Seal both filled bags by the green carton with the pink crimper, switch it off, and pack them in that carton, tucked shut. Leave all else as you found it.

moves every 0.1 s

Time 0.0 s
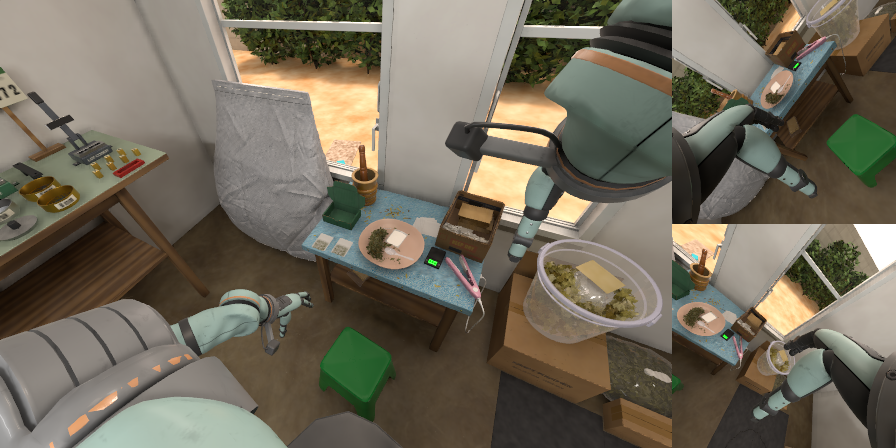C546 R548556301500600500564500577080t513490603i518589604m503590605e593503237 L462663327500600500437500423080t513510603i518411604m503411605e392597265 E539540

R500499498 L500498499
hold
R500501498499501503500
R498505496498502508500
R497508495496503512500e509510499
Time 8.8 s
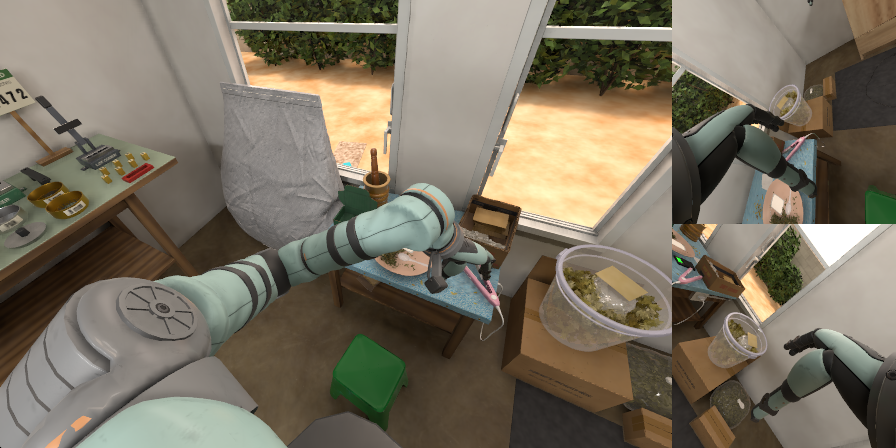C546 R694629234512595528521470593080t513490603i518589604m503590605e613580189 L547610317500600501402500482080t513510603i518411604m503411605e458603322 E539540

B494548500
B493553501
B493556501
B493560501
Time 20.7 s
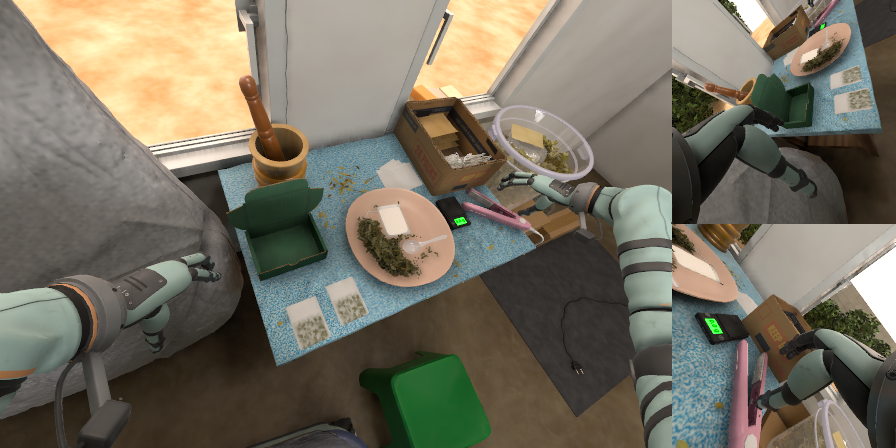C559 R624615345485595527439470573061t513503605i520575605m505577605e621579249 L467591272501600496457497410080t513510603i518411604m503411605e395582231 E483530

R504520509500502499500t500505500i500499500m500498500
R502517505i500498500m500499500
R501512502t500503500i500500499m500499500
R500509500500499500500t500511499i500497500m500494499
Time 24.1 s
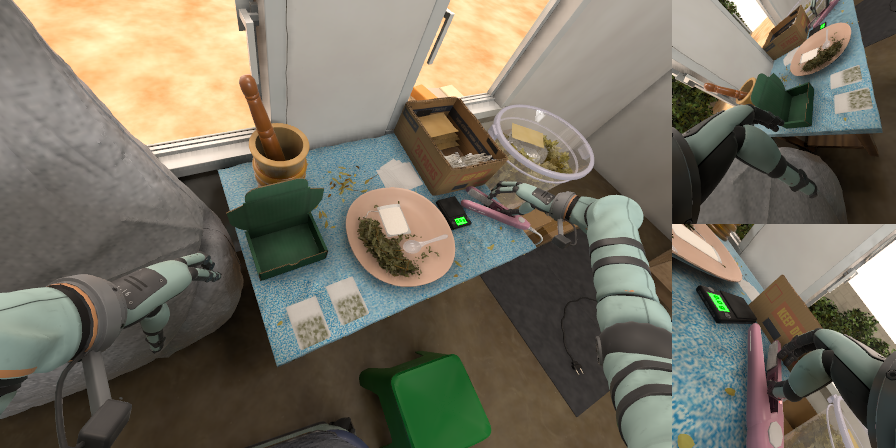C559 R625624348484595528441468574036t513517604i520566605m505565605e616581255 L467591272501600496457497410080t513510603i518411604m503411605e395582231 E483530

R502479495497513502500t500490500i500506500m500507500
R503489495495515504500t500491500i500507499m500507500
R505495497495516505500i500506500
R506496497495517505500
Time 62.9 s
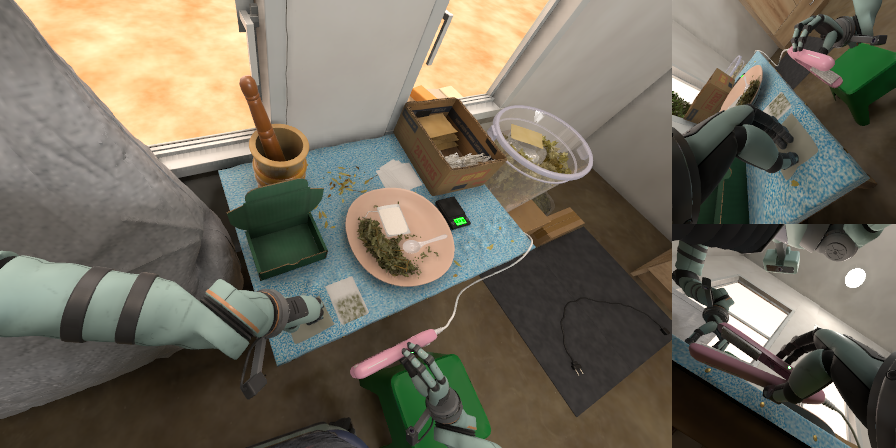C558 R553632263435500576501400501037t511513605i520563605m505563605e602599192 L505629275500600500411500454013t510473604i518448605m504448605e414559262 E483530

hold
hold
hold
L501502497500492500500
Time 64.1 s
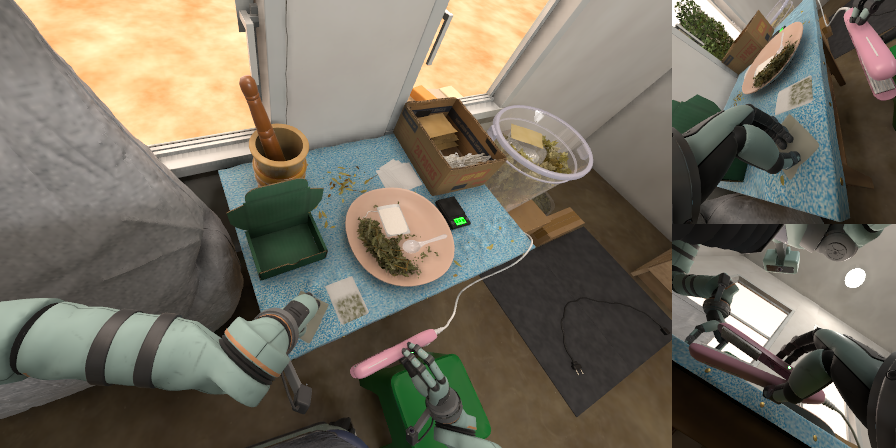C558 R553631263435500576501400501037t511513605i520563605m505563605e602599192 L504629276501600500450500413013t513474604i518448605m504448605e418574256 E483530

L494502505501482500500
L494502505501482501500e507511496
L494502506500482501500e508510497
L495502506500482500500e508512495
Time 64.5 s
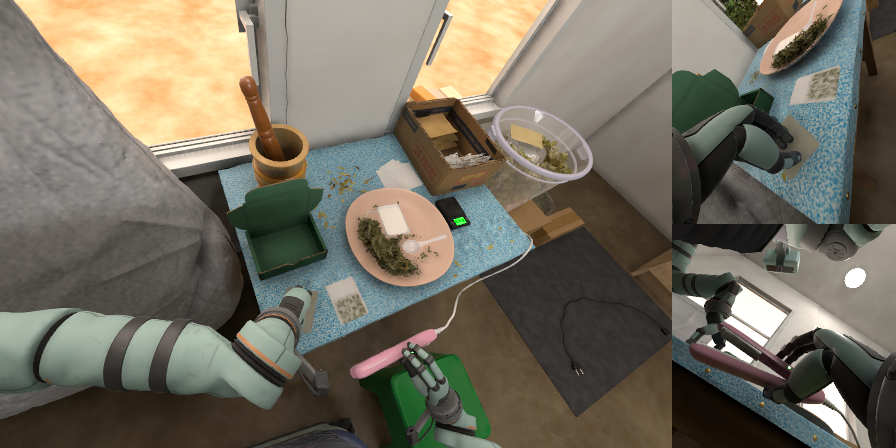C558 R553632263435500576501400501037t511513605i520563605m505563605e602599192 L502629278500600500472500404014t514474604i518448605m504448605e421579255 E483530

L494502506501482500500e508513494
L494502505500482500500e509513494
L494502506500482501500e510512494
L494502506501483501500e511512494
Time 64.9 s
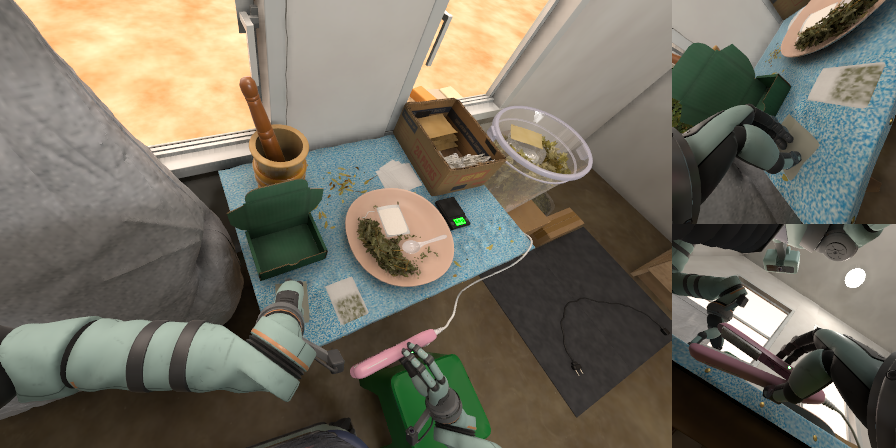C558 R553632264435500576501400501037t511513605i520563605m505563605e602599192 L499629282500600500502500400014t514475604i518448605m504448605e424584253 E483530

L494502506501483500500e510513494
L494502506500482500500e511513494
L494503506500483501500
L496502504501490501500
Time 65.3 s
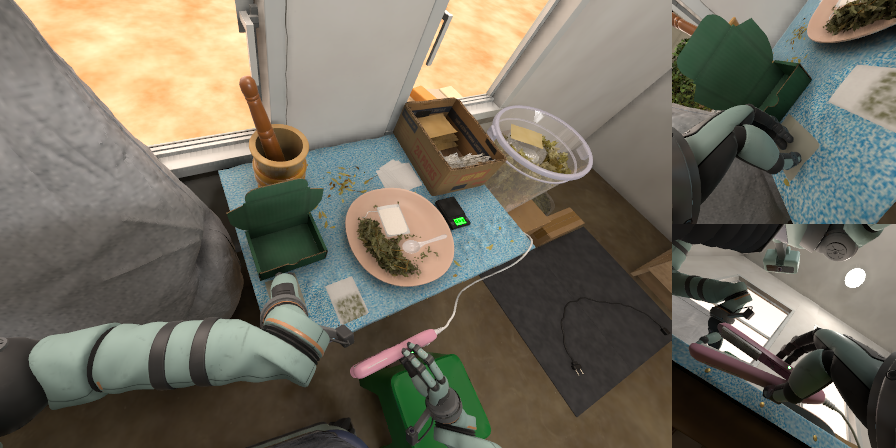C558 R553632263435500576501400501037t511513605i520563605m505563605e602599192 L497629285501600500526499403014t513475604i518448605m504448605e429589250 E483530

L500500500501496500500
L512489499
L527477498500499500500
L541478497500499501500t500501501i500498501m500497501e544500506
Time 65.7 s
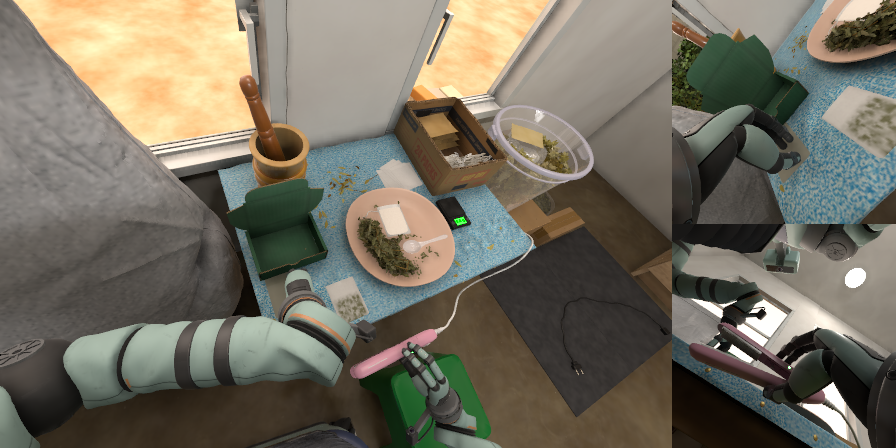C558 R553631263435500576501400501037t511513605i520563605m505563605e602599191 L503624284501600500528499404014t513475604i518447605m504448605e437591250 E483530

L550487497500498501500e552497506
L553491497501498500500t500501500i500499500m500498500e554494503
L550492497e548487505
L530494497e527487505
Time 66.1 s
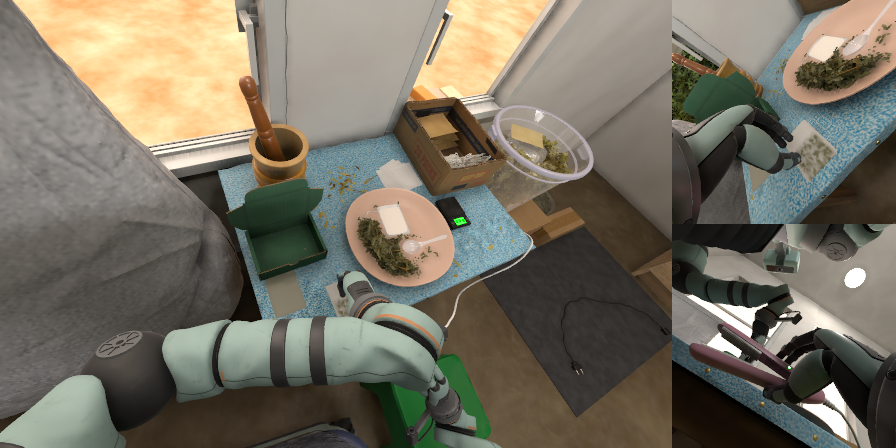C558 R552632263435500576502400501037t511513605i520563605m505563605e602599192 L527620284499600500531500405017t513476604i518446605m504446605e459588252 E483530

L509497498500500499500e507494503
hold
hold
L500512498500499500500e498493507
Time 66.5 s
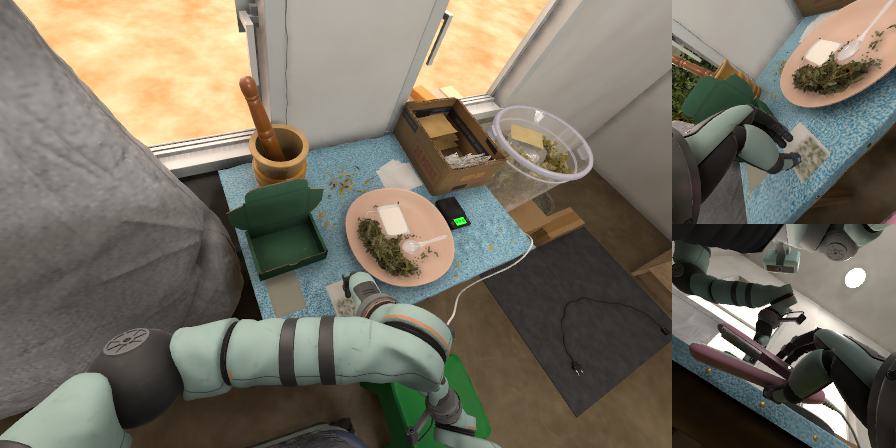C558 R552632263435500576501400501037t511513605i520563605m505563605e602599192 L528621283500600500531500405017t513476604i518446605m504446605e462587252 E483530

L501525497e497487511
L500521499e498491507
L499512500e499498502
L499505499500500499500e499500500
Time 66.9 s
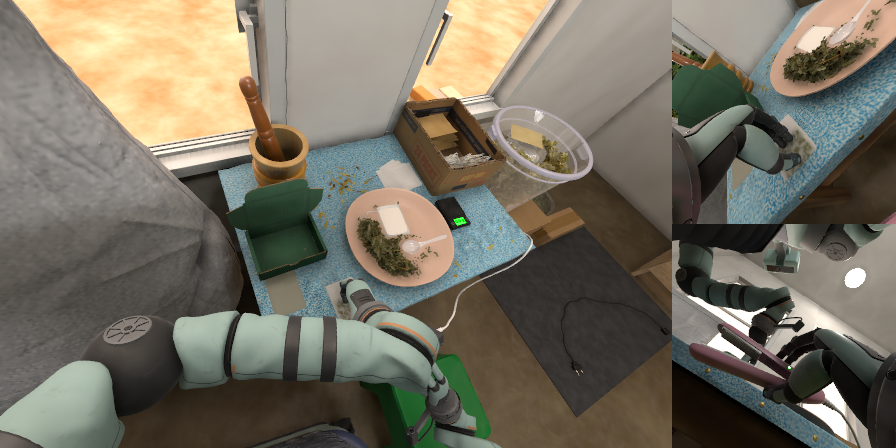C558 R552632263435500576501400501037t511513605i520563605m505563605e602599192 L528629283500600500532500405017t513476604i518446605m504446605e461584255 E483530

L499502498500501499500
L499502498500507500500
L498502497500514500500
L497502497500517500500t499501501m500499501
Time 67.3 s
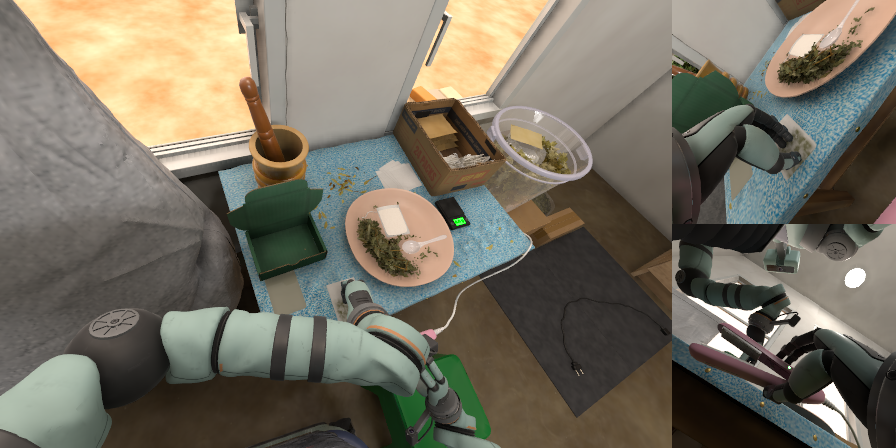C558 R552632263435500576501400501037t511513605i520563605m505563605e602599192 L528629283501600501518501402017t514475604i518445605m504446605e458582257 E483530

L497502497500517500500
L497502497500517500500i500500501
L497502498499518500500t498503501e484489509
L497503498499518501500t497504501
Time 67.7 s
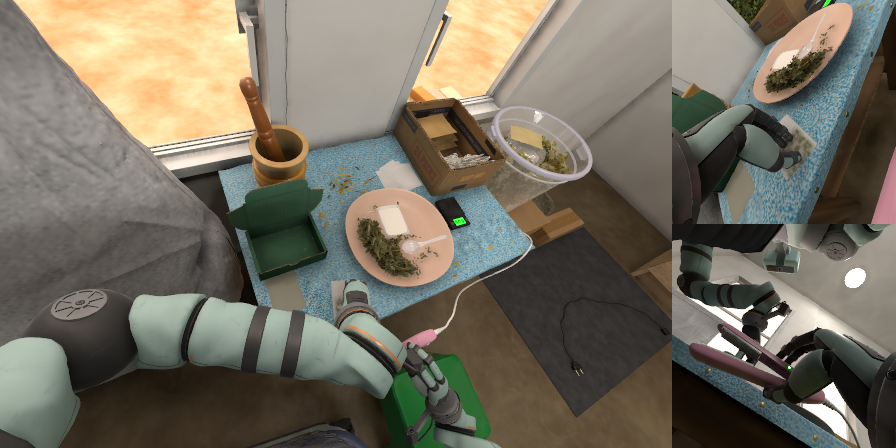C558 R552632263435500576501400501037t511513605i520563605m505563605e602599192 L527629283501600501492501400017t514475605i518445606m504445605e451578261 E483530

L497503498500517501500
L497503498500517500500
L497503498499518500500t498504500
L496503498499518500500i500500499e485489506
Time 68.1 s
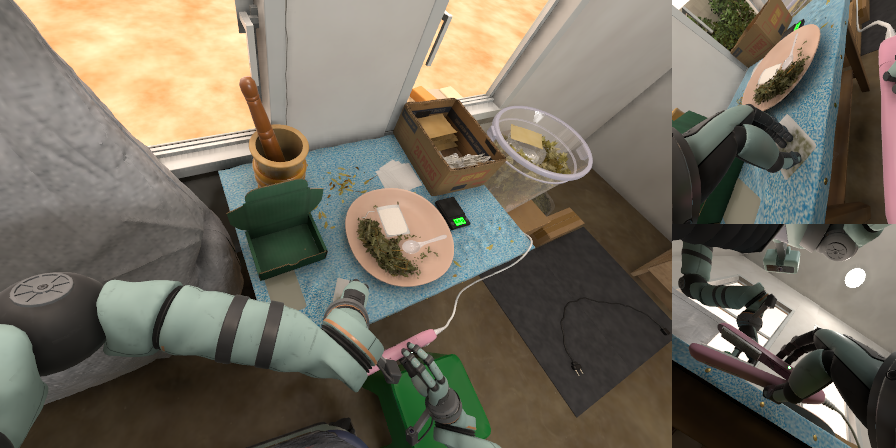C558 R553632263435500576501400501037t511513605i520563605m505563605e602599192 L527629282500600501469501405017t513475605i518445606m504445606e445574263 E483530

L496503498500518500500t497504500e486488506
L497503499500518500500m499499500
L497502500499517500500i501500500
L496502501500517500500
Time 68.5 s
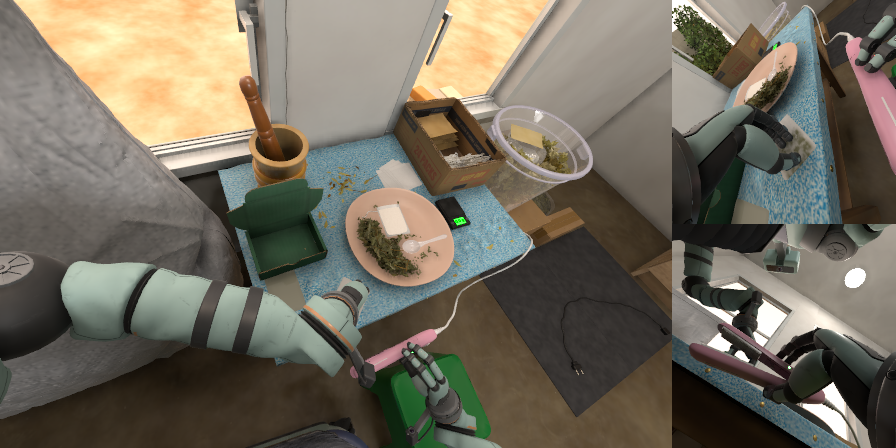C558 R553632263435500576501400501037t511513605i520563605m505563605e602599192 L526629282501600500443501418017t513476604i518445605m503446605e439568265 E483530

L496502501500518500500t498504501
L497502500500518500500t499502500
L497502501500517500500t500498500i499501500m501501500
L497503501500517500500t500497500
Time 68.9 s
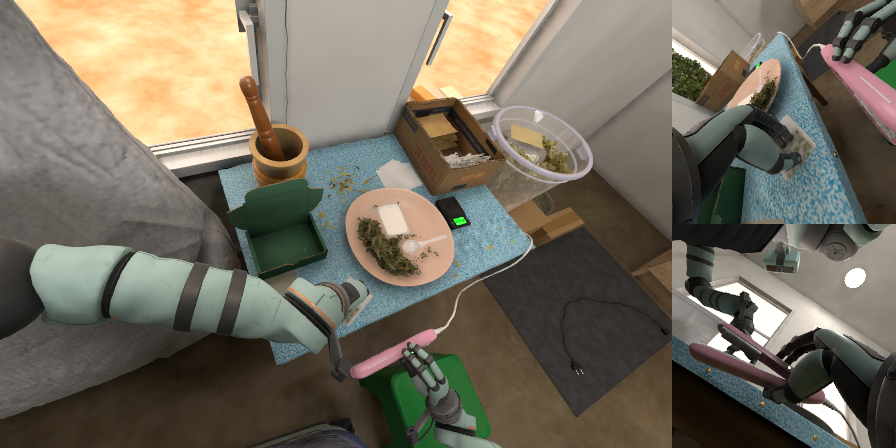C558 R553632263435500576501400501037t511513605i520563605m505563605e602599192 L525629283501600500425501434017t513476604i518446605m503446605e436564267 E483530

L497503501500518500500e498485505
L497503501500518501500i500501500
L498502501500516500500t499499500i500502500m500501500
L498502501500510500500t499500500i500501500
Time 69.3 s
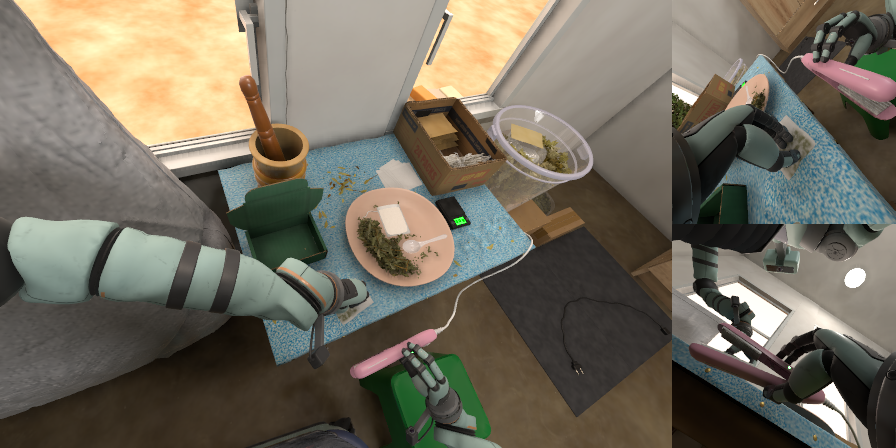C558 R553631263435500576501400501037t511513605i520563605m505563605e602599192 L524629284501600500410501457012t514472604i518447605m504447605e435556269 E483530

Lt499501500
hold
Lt499502500
L499502499500501500500
L498502499500508500500t499502501
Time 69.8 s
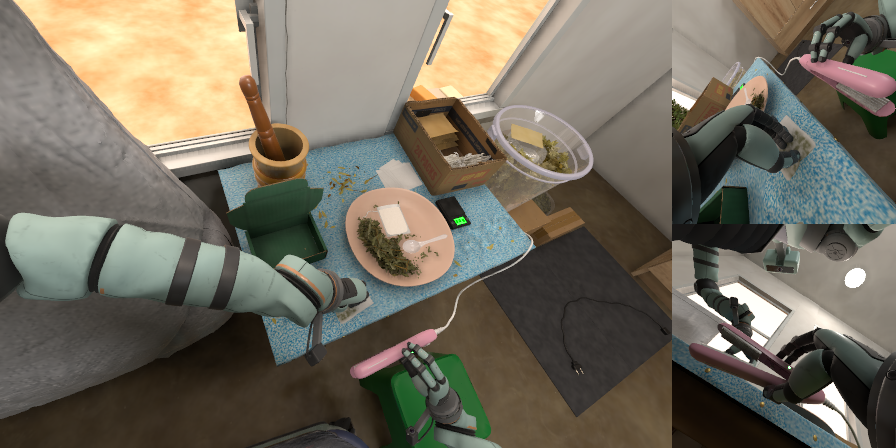C558 R553631263435500576501400501037t511513605i520563605m505563605e602599192 L524629284501600500409501459012t514473604i518447605m504448605e435555269 E483530

L498502500500514501500
L498503501500517501500
L498503501500518500500i500499500
L498503502500517500500
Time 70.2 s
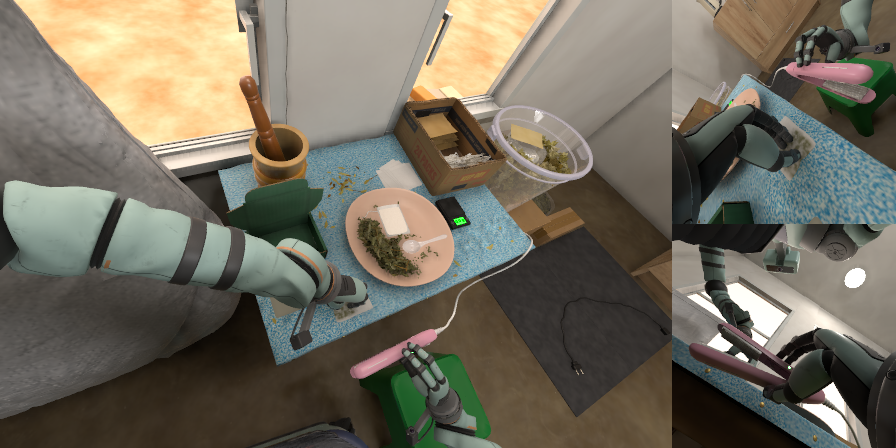C558 R553632263435500576501400501037t511513605i520563605m505563605e602599192 L524629284501600500402501482012t515472604i517447605m504448605e440545272 E483530

L499503503500517501500
L499502502501517500500
L499502501500518500500
L499503501500518500500
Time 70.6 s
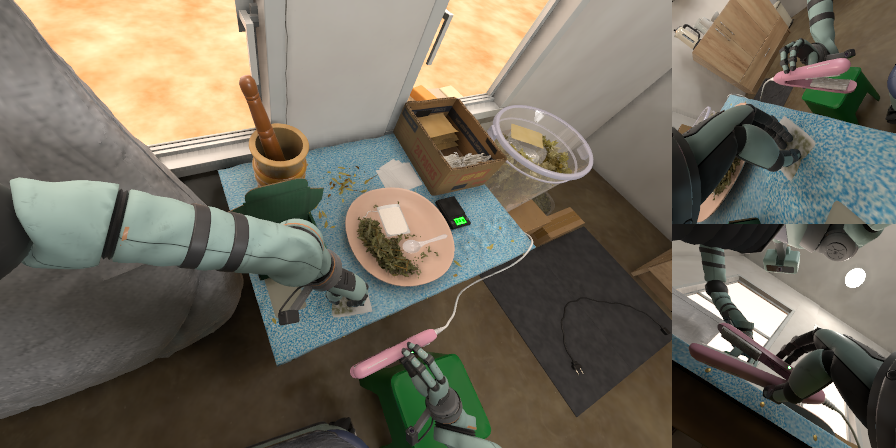C558 R553631263435500576501400501037t511513605i520563605m505563605e602599192 L524629286500600500400500507012t515472604i518446605m504448605e440549271 E483530

L499502500500518500500
L499502500500518500500
L500502501500518500500e509516496
L500502501500518499500
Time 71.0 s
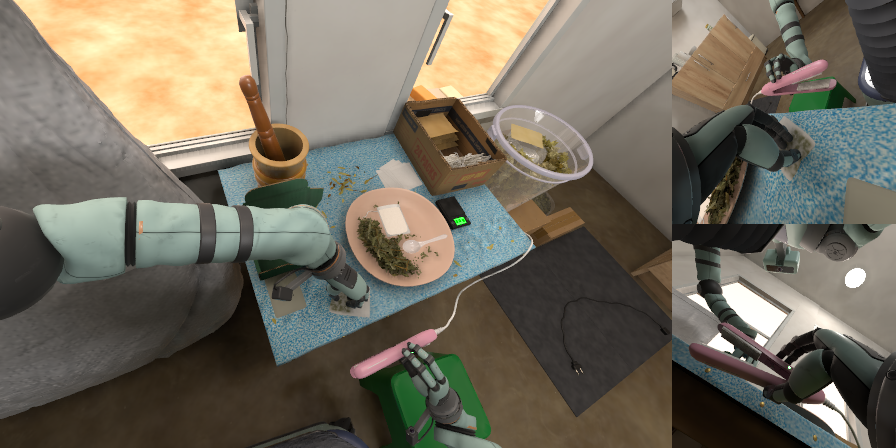C558 R553631263435500576501400501037t511513605i520563605m505563605e602599192 L524629287500600500406500533012t515472604i517446605m504448605e442556270 E483530

L501502500500518499500
L501502497500518500500
L502502494500517500500
L504502492500517500500
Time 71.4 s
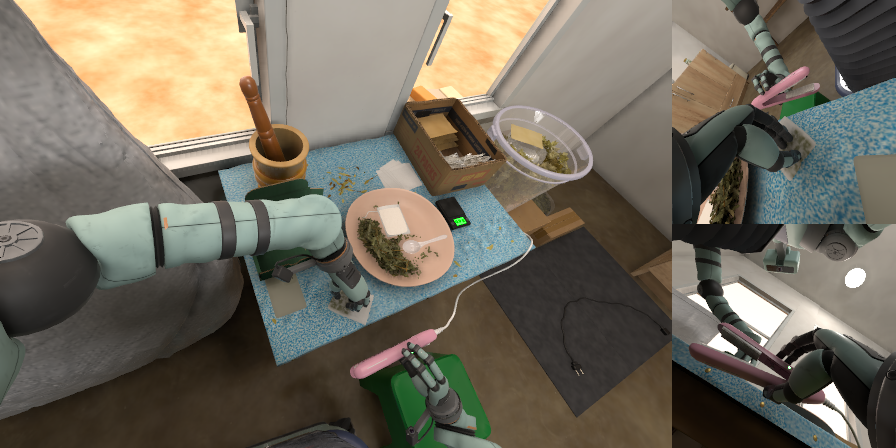C558 R553632263435500576501400501037t511513605i520563605m505563605e602599192 L524629286500600500417500556014t514474604i517446605m504448605e447560269 E483530

L504502492500518500500
L504503492500518500500
L505503491500518499500e521504497
L505503491499518499500
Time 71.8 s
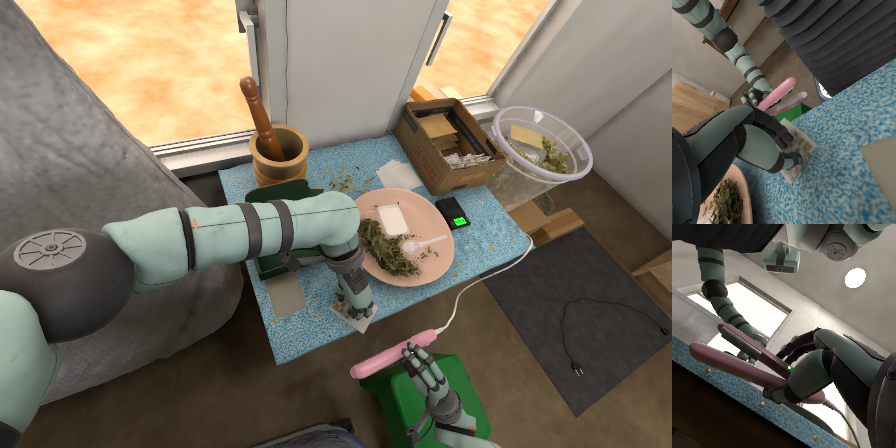C558 R553632263435500576501400501037t511513605i520563605m505563605e602599192 L526629284500600501433499574017t514476605i517446605m504448605e455561268 E483530

L504503491499518500500
L505503490499518500500
L505503490499518499500e521511492
L504503490499518499500e521510491
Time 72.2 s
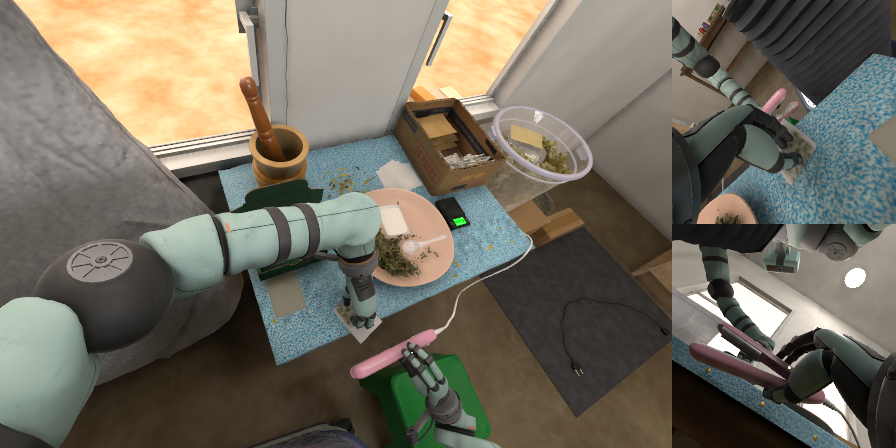C558 R553632263435500576501400501037t511513605i520563605m505563605e602599192 L528629281500600501458499591017t514477605i517446605m504448605e463562266 E483530

L504503491499517500500e521506492
L503503493500511500500e515504494
hold
hold
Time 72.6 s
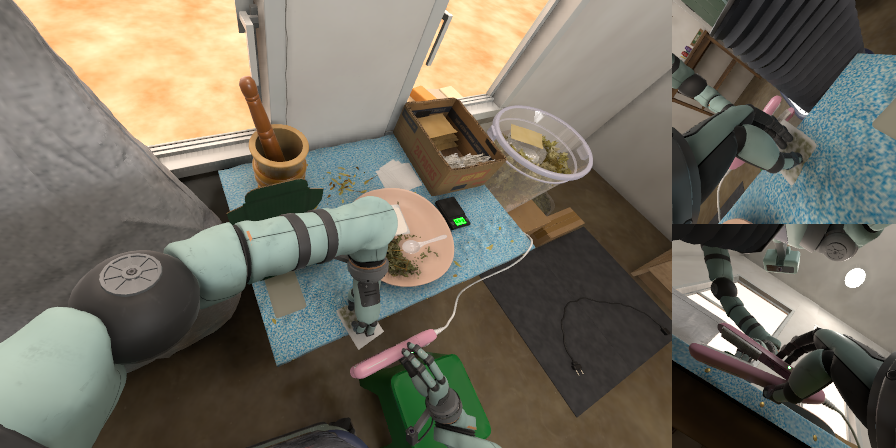C558 R553632263435500576501400501037t511513605i520563605m505563605e602599192 L529629279500600501472499596017t514477605i517446605m504448605e468563265 E483530

hold
L500503498499504500500
L500503498499505500500
hold
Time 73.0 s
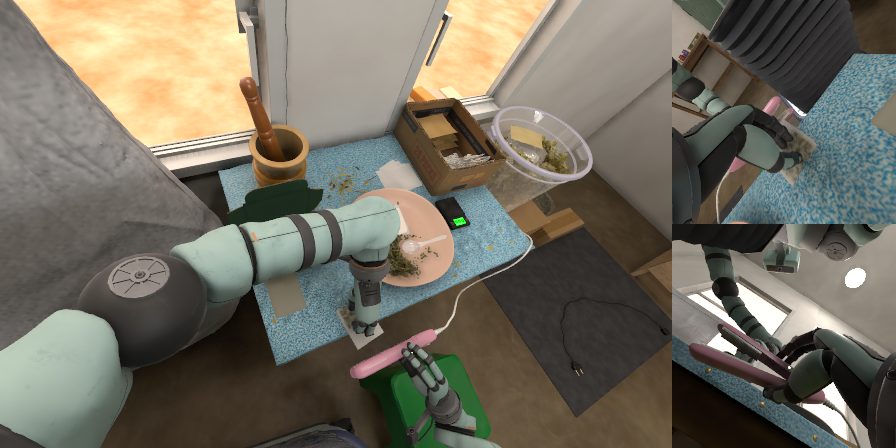C558 R552632263435500576501400501037t511513605i520563605m505563605e602599192 L529629279500600501476499597016t514476605i517446605m504448605e470563264 E483530

L499503498499501499500
hold
hold
R501498509500498500500 L500503497
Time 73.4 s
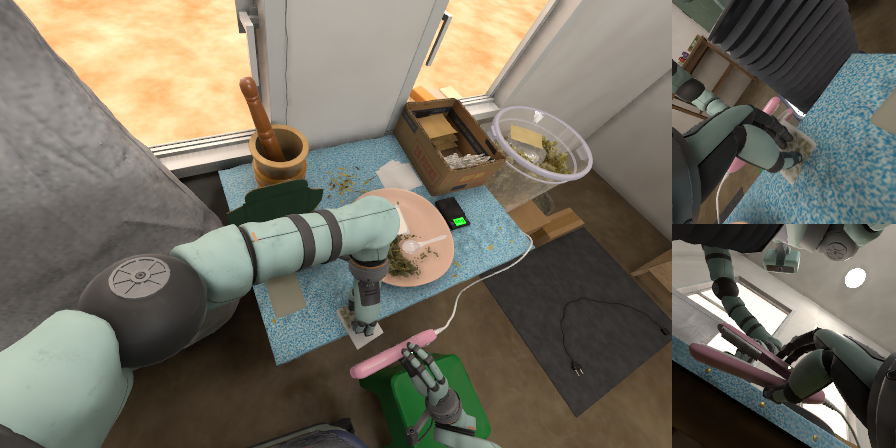C558 R552632263435500576501400501037t511513605i520563605m505563605e602599192 L529629279500600501476499597016t514475605i517446605m504448605e470563264 E483530

R502498518500497500500
R501499519501497500500
R500499517
R498498513500499499500
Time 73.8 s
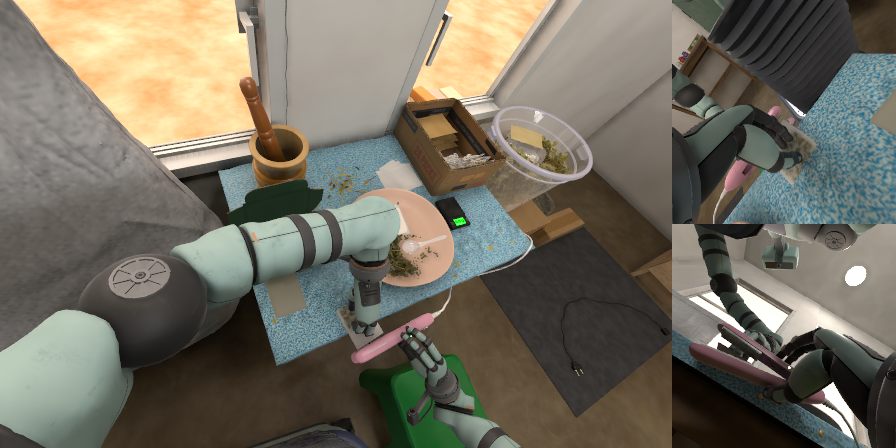C558 R553632271432499573502400500037t511513605i520563605m505563605e603601199 L529629279500600501476499597016t514476605i517446605m504448605e470563264 E483530

R496498510
R495498509
R494499508
hold
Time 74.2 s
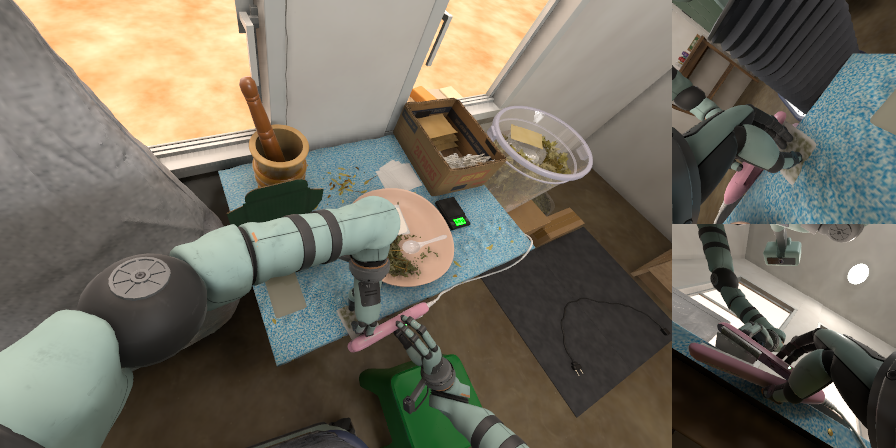C558 R551632276431499573501400500037t511513605i520562605m505563605e602602202 L529629279500600501476499597016t514476605i517446605m504448605e470563264 E483530

hold
R500498500
hold
hold
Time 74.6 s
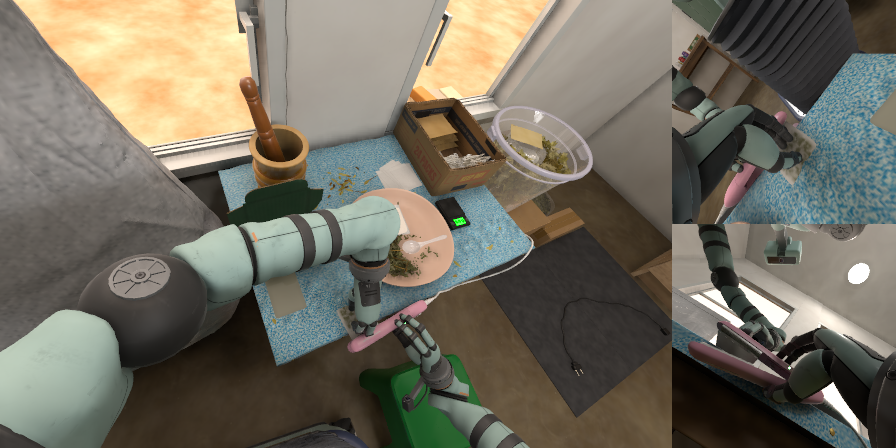C558 R551632276431500573501400500037t511513605i520562605m505563605e602602202 L529629279500600501476499597016t514476605i517446605m504448605e470563264 E483530

hold
Rt500514498i499495500m500495499
Rt502525494i499489498m500489497
Rt503532490i498485497m500485495
hold
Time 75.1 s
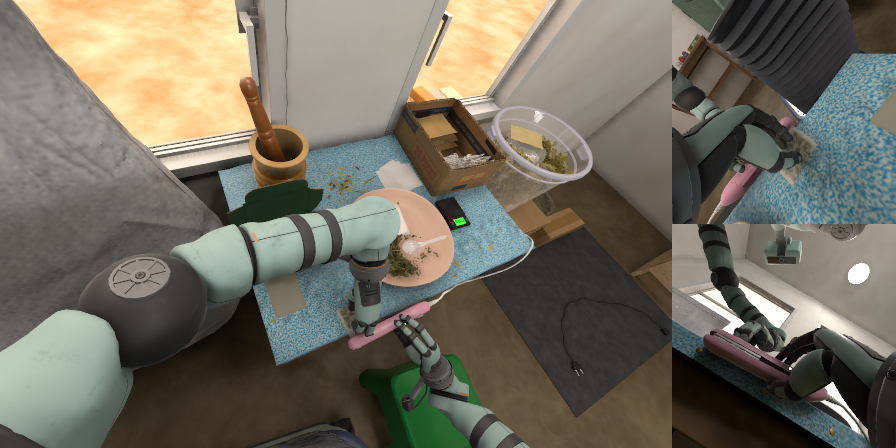C558 R551632276431500573501400500025t511521604i520558605m505560604e602602202 L529629279500600501476499597016t514476605i517446605m504448605e470563264 E483530

Ri498486497m499484495
Rt501518494i499489497m499487496
hold
Rt501520494i499491497m500489496
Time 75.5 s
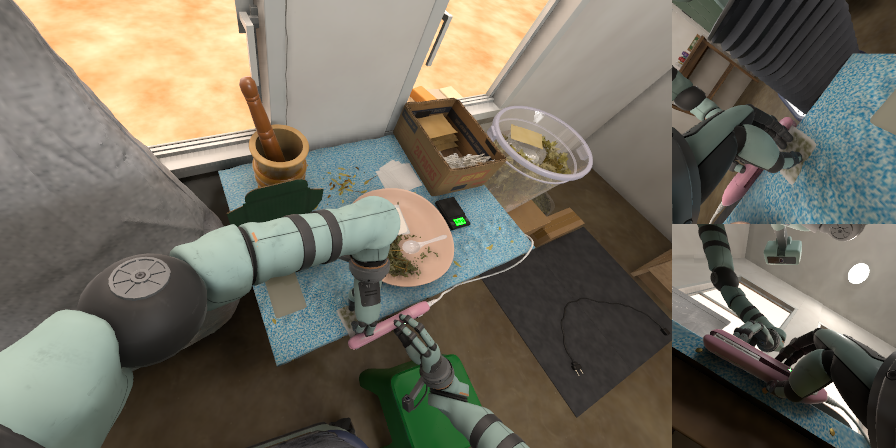C558 R551632276431499573501400500024t511520604i520556605m504558604e602602202 L529629279500600501476499597016t514476605i517446605m504448605e470563264 E483530

Ri499492498
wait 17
Rt501519495i500493498m500491497
Rt500509498i500497499m500496499
Rt500499500i499500500m500501500
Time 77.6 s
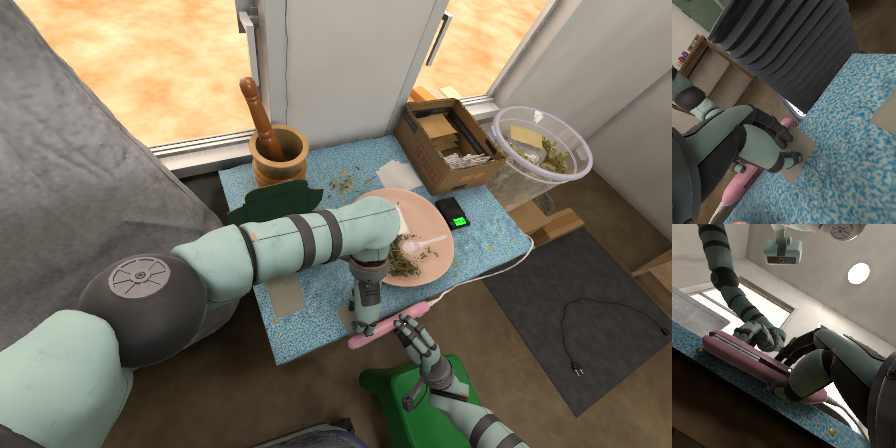C558 R551632276431499573501400500025t511519604i520556605m505558605e602602202 L529629279500600501476499597016t514476605i517446605m504448605e470563264 E483530

Ri499501500
Rt500499500i500502500m500502500
Rt501502500i500502500m500501500
Rt501502500i500502500m500502500
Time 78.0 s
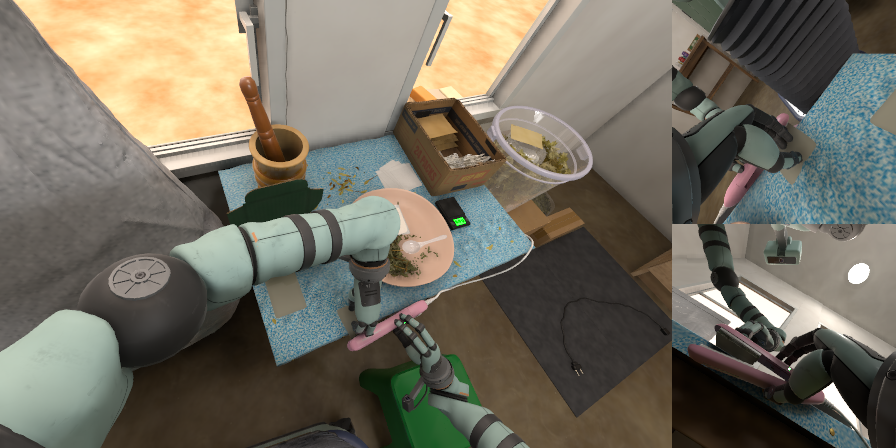C558 R551632276431500573501400500037t510512605i520561605m505562605e602602202 L529629279500600501476499597016t514476605i517446605m504448605e470563264 E483530

Rt501503499
Rt502504499m500501499
Rt502505499
Rt503505500i500500499m500501500
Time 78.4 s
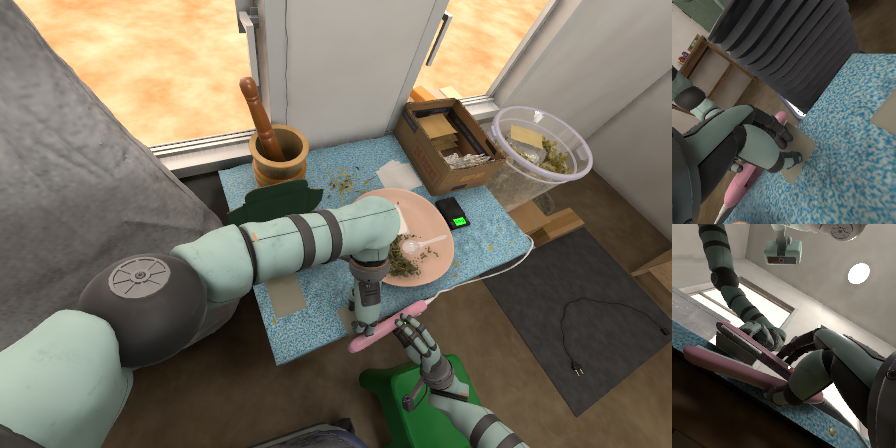C558 R551632276431500573501400500039t510511604i520563605m505564604e602602202 L529629279500600501476499597016t514476605i517446605m504448605e470563264 E483530

Rt503506500i500498500m501498500
Rt502507500i500496500m501497500
hold
Rt500506500
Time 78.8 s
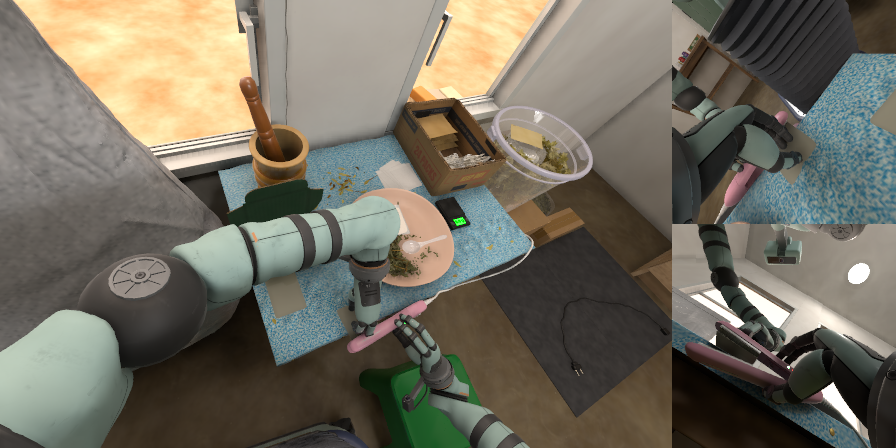C558 R551632276431500573501400500037t512512604i521562605m506563605e602602202 L529629279500600501476499597016t514476605i517446605m504448605e470563264 E483530

hold
hold
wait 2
Ri499499500m500499500
Rt500505499
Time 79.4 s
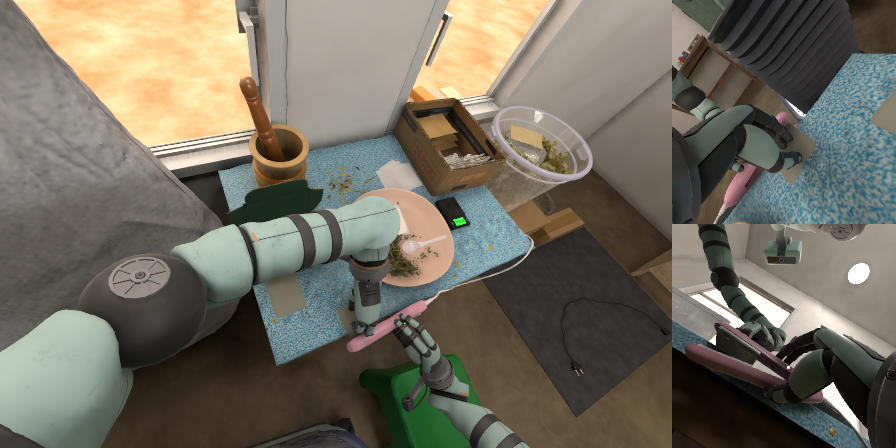C558 R551632276431500573501400500037t511512605i520562606m506563605e602602202 L529629279500600501476499597016t514476605i517446605m504448605e470563264 E483530

hold
Rt500504500
hold
Rt500505500
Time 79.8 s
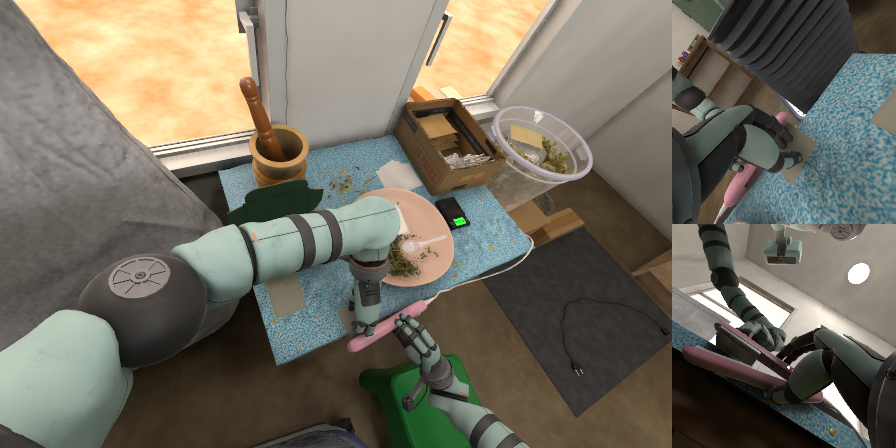C558 R551632276431500573501400500039t511511604i520562606m506563605e602602202 L529629279500600501476499597016t514476605i517446605m504448605e470563264 E483530

Rt501507499i500498499
hold
hold
hold
